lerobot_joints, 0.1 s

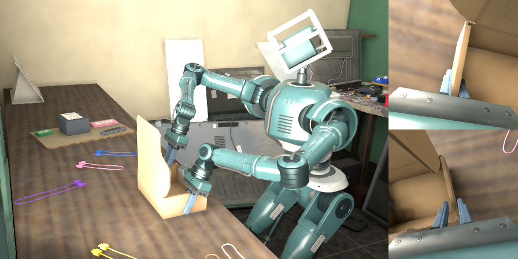R joints 108 35 -115 105 81 -65 70, 508 -134 891, 34 1 -94, 4 -100 0, 22. L joints 77 31 -89 98 -125 78 -107, 533 109 819, 40 2 -92, 5 -100 0, 9. Torso joints 324. Base. Camera 1025 1261 1516, -39 -87 -31, -92 40 3
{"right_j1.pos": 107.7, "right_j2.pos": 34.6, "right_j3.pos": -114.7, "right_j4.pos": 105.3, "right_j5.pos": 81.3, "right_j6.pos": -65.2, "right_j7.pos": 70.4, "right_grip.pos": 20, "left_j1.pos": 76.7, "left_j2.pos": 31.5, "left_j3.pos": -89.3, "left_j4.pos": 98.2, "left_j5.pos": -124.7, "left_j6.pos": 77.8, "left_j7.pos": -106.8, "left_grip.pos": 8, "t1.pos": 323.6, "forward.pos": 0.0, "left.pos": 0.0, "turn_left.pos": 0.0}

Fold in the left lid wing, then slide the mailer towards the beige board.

{"right_j1.pos": 103.9, "right_j2.pos": 33.3, "right_j3.pos": -115.5, "right_j4.pos": 102.3, "right_j5.pos": 78.5, "right_j6.pos": -62.7, "right_j7.pos": 70.5, "right_grip.pos": 20, "left_j1.pos": 75.2, "left_j2.pos": 31.5, "left_j3.pos": -90.3, "left_j4.pos": 97.7, "left_j5.pos": -126.9, "left_j6.pos": 75.3, "left_j7.pos": -106.6, "left_grip.pos": 6, "t1.pos": 322.6, "forward.pos": 0.0, "left.pos": 0.0, "turn_left.pos": 0.0}
